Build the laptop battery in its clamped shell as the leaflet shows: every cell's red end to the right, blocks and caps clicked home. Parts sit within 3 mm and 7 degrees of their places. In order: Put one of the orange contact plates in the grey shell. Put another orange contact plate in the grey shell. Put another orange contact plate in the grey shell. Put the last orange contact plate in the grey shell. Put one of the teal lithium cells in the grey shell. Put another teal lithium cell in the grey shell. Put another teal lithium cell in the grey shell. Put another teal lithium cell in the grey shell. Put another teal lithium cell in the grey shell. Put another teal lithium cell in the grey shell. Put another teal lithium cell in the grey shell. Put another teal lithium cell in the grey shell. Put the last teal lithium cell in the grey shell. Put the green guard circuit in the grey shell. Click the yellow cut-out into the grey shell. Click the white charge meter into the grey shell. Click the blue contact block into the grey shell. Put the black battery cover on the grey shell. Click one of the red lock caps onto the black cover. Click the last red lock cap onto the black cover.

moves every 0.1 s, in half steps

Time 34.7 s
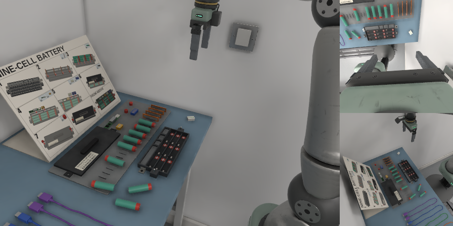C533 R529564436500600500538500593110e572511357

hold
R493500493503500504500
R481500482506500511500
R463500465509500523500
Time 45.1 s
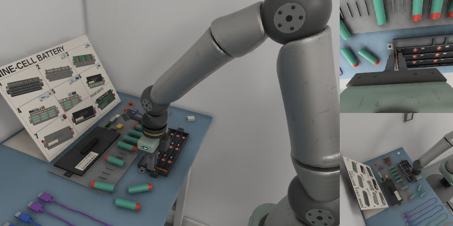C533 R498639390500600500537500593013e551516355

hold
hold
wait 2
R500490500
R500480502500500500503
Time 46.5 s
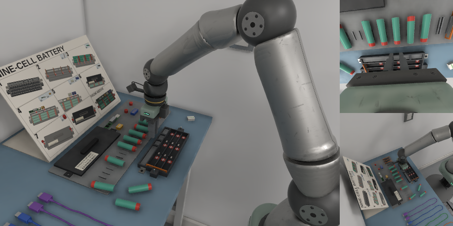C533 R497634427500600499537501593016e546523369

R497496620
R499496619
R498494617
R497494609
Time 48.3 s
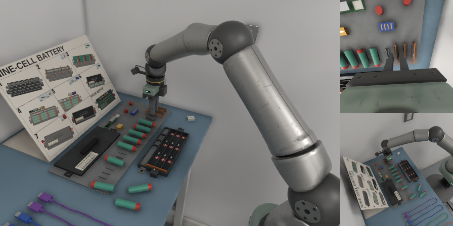C533 R496638464500600500538500592016e539542393

R500510500
R500504500
R500502500
R500500500500498500484
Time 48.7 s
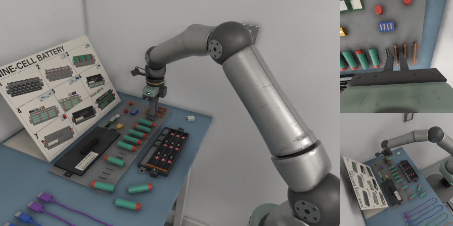C533 R496639464500600500538500593016e539542394

hold
R500500500500500500500
hold
hold
hold
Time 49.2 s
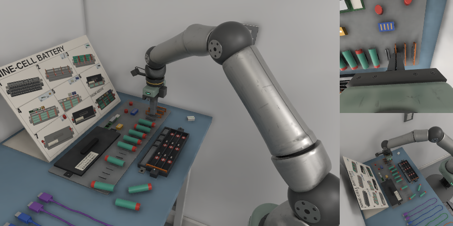C533 R496639464500600500538500593002e539542394

R500486500
R502472498
R503472490
R505482477
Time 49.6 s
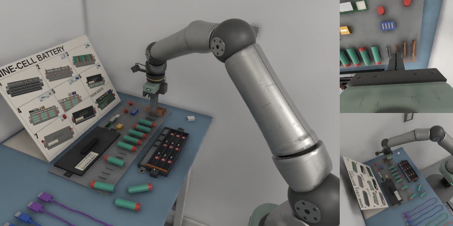C533 R496634463500600500538500593002e540540392

R511488446500500502500
R516492413
R519494390500500502500
R522496384500500502500
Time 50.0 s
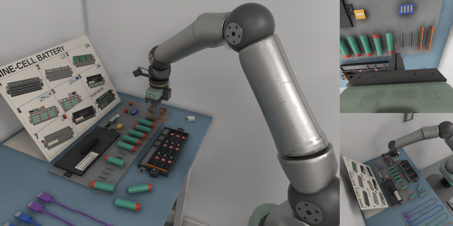C533 R499632446498600501538500593002e545529381

R524498382501500504500
R523500380
R524502382500500502500
R523502388500500502500
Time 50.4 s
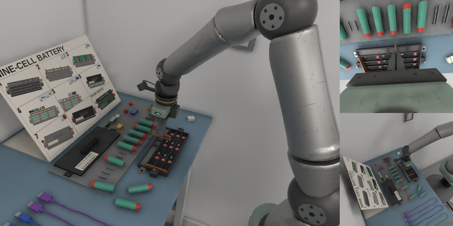C533 R505632419496600502538500593002e554518365

R518502411
R511504436498498502500
R505510467
R503512490500500500500
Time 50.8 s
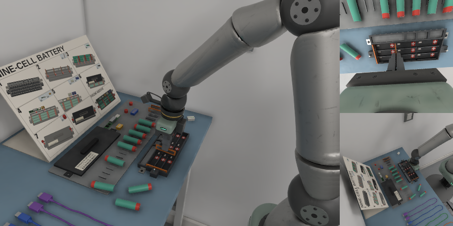C533 R508634405494600502537500593002e560514357

R498510500
hold
R500500500
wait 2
R500502500
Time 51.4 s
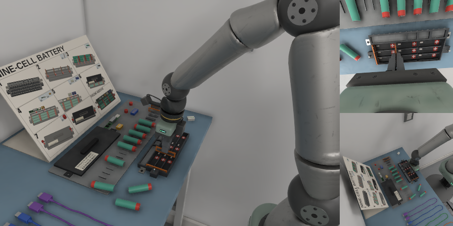C533 R508635405494600502537500593002e559514358

R500504500
R500506500
R502504500500500498500
R502504500497500496500
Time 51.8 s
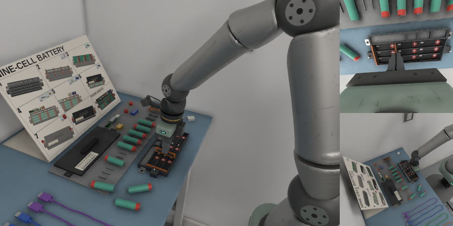C533 R508636405495600502537500593002e558514358

R502506500497500494500
R502506500497500492500
R502504500
R502504500499500496500
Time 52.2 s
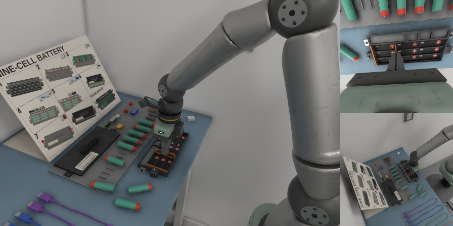C533 R508637405499600500537500593002e556515359

R502504502
hold
R502502502
R502502502
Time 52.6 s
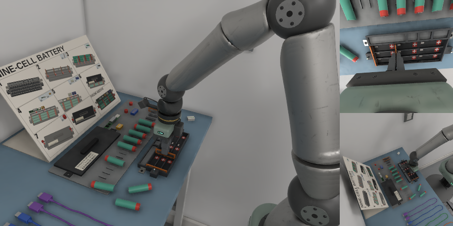C533 R508637405499600500537500593002e555516360

R502506500
R500510500
R500510500
R500506500
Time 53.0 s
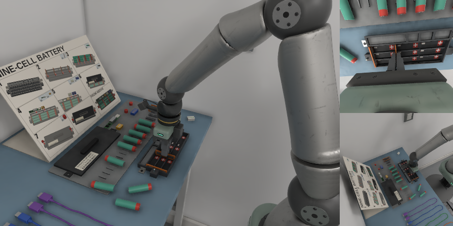C533 R508639405500600500537500593002e554516360

hold
hold
hold
R502500500500500500511
hold
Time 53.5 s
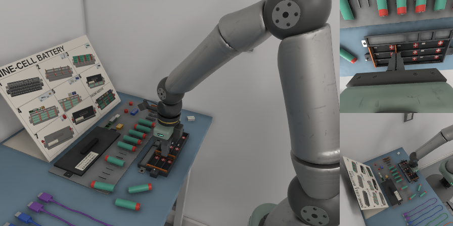C533 R508639405500600500537500593012e554516360

hold
hold
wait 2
R498490500
R498480502500500500503
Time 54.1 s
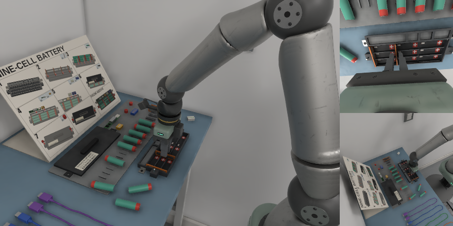C533 R508638405500600500537500593014e555516360

R497482519
R494492541
R490496574
R486494601
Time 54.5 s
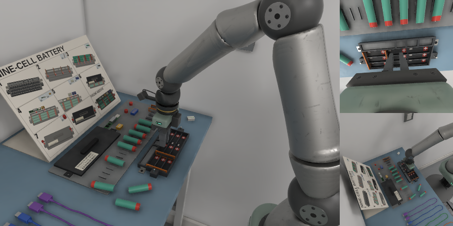C533 R506635417500600500537500593016e553518364

R484494617
R485494621
R485494621500500500500
R483494622
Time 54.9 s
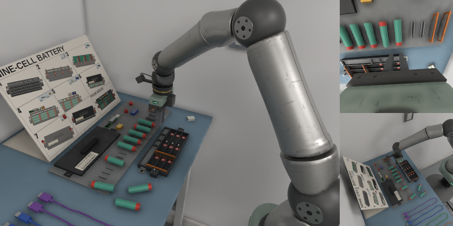C533 R502634444500600500537500593016e547527378

R483494622
R484494617
R487496595
R489498568
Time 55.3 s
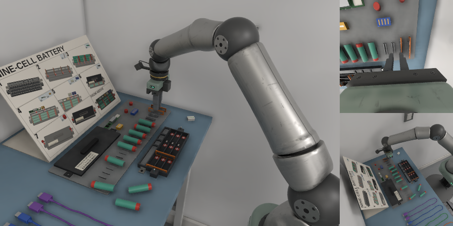C533 R499633467500600499537500593016e542540393

R493500537
R498506514
hold
hold
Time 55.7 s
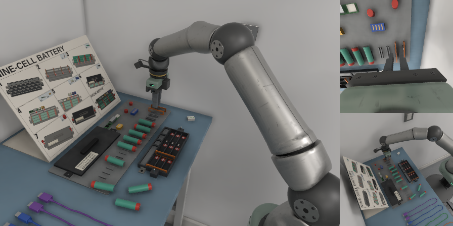C533 R498633470500600500537500593016e541544397

hold
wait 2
R500508500
R500516500
R500522500
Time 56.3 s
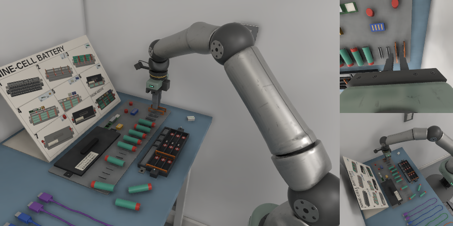C533 R498635470500600500537500593016e541544397

R500520498e490508499
R500514498
R498508500
R500504502
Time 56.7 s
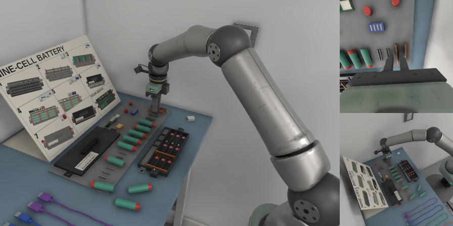C533 R498638470500600500537500593016e539545397

hold
R500500500500500500484
hold
hold
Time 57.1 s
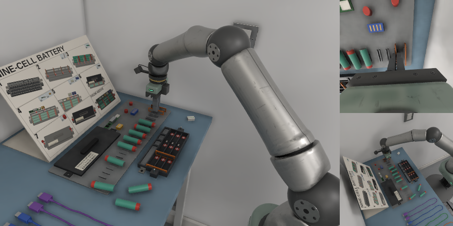C533 R498639470500600500537500593002e539546397

hold
hold
hold
R500486500
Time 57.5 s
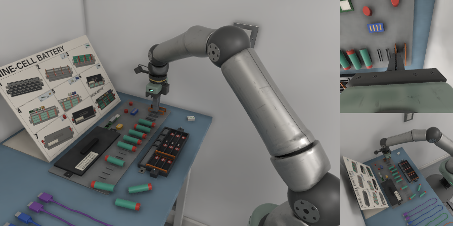C533 R498638470500600500537500593002e539546397

R502472498
R504472487
R510480470
R519488437500500502500
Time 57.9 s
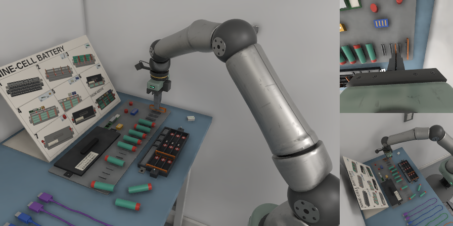C533 R500633465499600500537500593002e541541394

R529492405
R535494388501500504500
R538496384501500504500
R540500381501500504500
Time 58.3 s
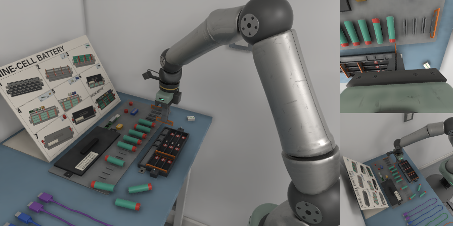C533 R508632440496600502538500593002e550525378

R536502386
R531504405500500502500
R522504426
R512510458
